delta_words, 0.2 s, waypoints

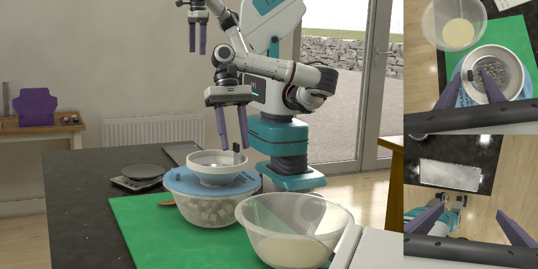R -18 155 2103, 0 100 0, -32 0 95, 128. L 97 352 1304, 14 90 -41, -95 0 -33, 50. Base. Camera 590, 0 24 97, 100 -1 0

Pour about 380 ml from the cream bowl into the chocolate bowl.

R right 0 L right 1 up 13 near 3 cw 1 open 5 B500500500
